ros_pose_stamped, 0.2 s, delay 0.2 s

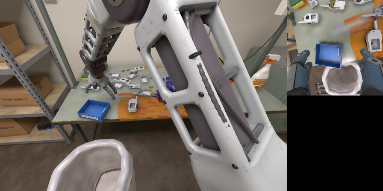R 864 381 166, 32 15 -94, -19 -96 -21, 126, tips 18 -74 147, 18 74 147, -18 74 147, -18 -74 147. Camera 312 184 604, 75 -5 -66, -6 -100 0
pose: {position: {x: 0.8642, y: 0.3815, z: 0.1656}, orientation: {x: -0.978, y: 0.110, z: -0.151, w: 0.092}}
gripper: {position: 0.1261}
thumb: {thumb_x: 0.0184, thumb_y: -0.0738, thumb_z: 0.1467}
index: {index_x: 0.0184, index_y: 0.0737, index_z: 0.1467}
middle: {middle_x: -0.0184, middle_y: 0.0737, middle_z: 0.1467}
ring: {ring_x: -0.0184, ring_y: -0.0737, ring_z: 0.1467}

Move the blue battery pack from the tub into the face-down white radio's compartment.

pose: {position: {x: 0.8660, y: 0.4493, z: 0.1202}, orientation: {x: -0.975, y: 0.141, z: -0.118, w: 0.121}}
ring: {ring_x: -0.0184, ring_y: -0.0736, ring_z: 0.1467}
